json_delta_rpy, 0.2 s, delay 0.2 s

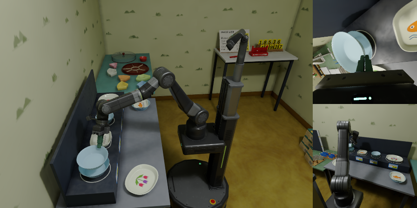R 690 277 209, 16 43 -89, -31 -83 -46, 2. Base. Camera 439 1198 1055, -7 -84 -54, -100 8 -1

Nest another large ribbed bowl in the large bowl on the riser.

{"arm": {"position": {"x": 0.4, "y": 1.2, "z": -18.4}, "rotation": {"roll": -0.5, "pitch": 0.4, "yaw": 0.0}, "grip": 0.00}}
